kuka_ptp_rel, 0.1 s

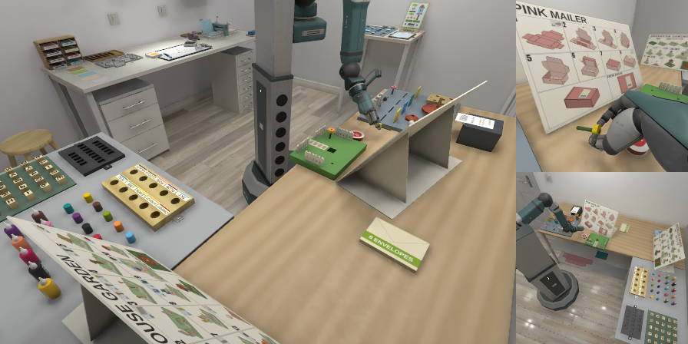R joints 91 64 108 -43 52, 85 -590 852, 47 -41 -78, -65 -76 1, 9, tips 15 31 124, 16 63 125, 6 45 63. Torso joints 749. Base. Camera -660 -1288 1357, 27 74 -62, 93 -36 -2

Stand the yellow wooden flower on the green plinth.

PTP_REL {A1 -0.14, A2 -1.21, A3 0.58, A4 0.63, A5 -2.08}
GRIP(0.0)
